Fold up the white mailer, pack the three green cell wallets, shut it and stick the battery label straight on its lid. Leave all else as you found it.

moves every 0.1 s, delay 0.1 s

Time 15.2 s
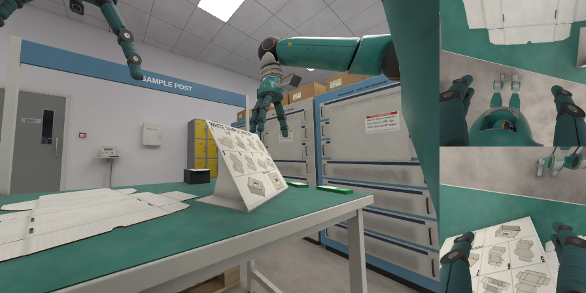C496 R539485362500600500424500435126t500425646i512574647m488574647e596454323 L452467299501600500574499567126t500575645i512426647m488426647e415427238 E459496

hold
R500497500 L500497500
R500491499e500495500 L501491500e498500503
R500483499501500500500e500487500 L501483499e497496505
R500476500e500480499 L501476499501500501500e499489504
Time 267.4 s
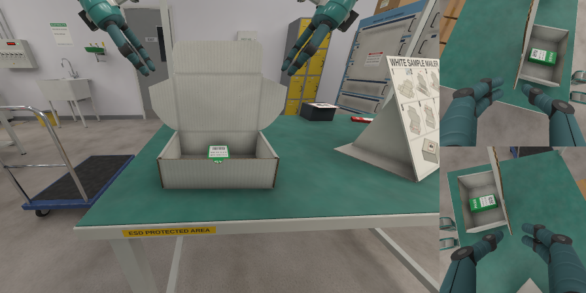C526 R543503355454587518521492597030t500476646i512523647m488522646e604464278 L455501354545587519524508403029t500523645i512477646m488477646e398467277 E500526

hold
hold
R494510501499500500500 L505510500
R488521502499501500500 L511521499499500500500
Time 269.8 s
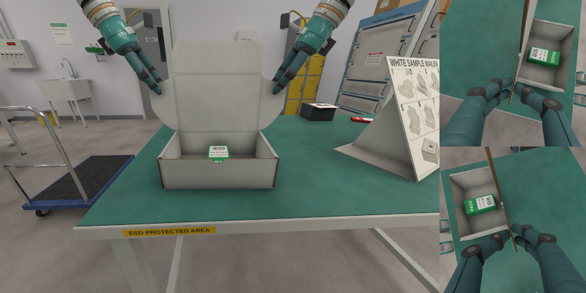C526 R537514356454588516523494597002t500487646i512505647m488508647e599469281 L460512354545588517524506403001t500509646i512493647m488490647e400472279 E500526

Rt500514494i500491495m500492496 Lt500490495i500509496m500508496
Rt500523488i500484491m500485492 Lt500481489i500516492m500516492
Rt500526485i500481489m500481490 Lt500476485i500519489m500519490
Lt500477487m500518491
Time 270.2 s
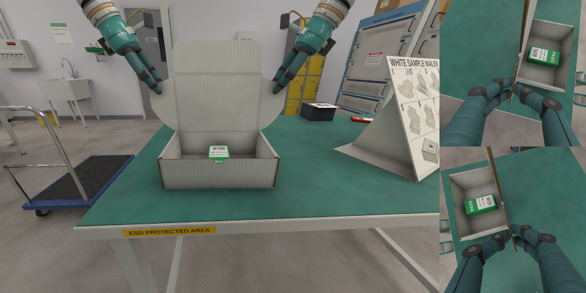C526 R537514356454588516523494597000t500490645i512503646m488507646e599469281 L460512354545588517524506403000t500508644i512495646m488492646e400472279 E500526

R501500499500502501500t500523487 L500499499500498500500t500477487i500519490m500518491
R501500498500506501500 L500499497499494500500
R500499495499511501500 L500499494498489499500
R499499491498518501500 L501499491498482499500t500478487
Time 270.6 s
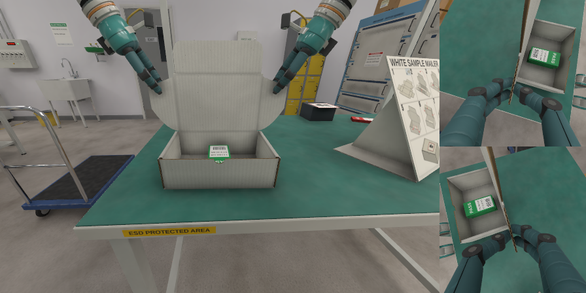C526 R537514355455587519531495595000t500491645i512503646m488507646e602469279 L461512353544588519533504406000t500507644i512495646m488492646e398472277 E500526

R497500489497525501500 L503499488498475499500
R495500487497529501500 L506499487497471499500
R491499487497532501500e506493496 L509499487496468499500
R488499488496534500500 L512499488496466499500
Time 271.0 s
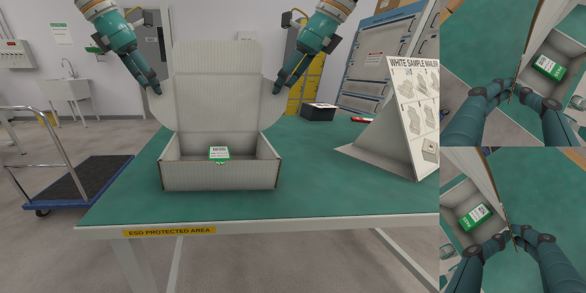C526 R536514350465588532566499575000t500491644i512503646m488507646e607466276 L462512348534588532568501427000t500507644i512495646m488491646e393469274 E500526

R485499490496536500500 L515499489497464499500
R482499491498539500500 L518499491498461500500
R481499493499542500500 L520499493499459500500
R481499496500542500500 L520499496499459500500
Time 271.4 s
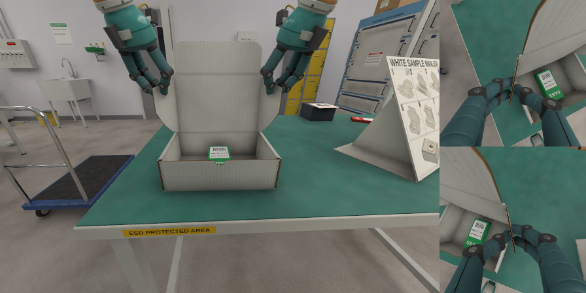C526 R530514346487590543596501527000t500491644i512504646m488507646e601462280 L467512345511590543597500475000t500507644i512494646m488492646e399466278 E500526

R482499499500538500500i500479489 L518499499500462501500
R485499500500531500500 L514500501500469501500
R489500500500522499500 L510500501500478501500
R494500500500511499500 L506500501500489500500
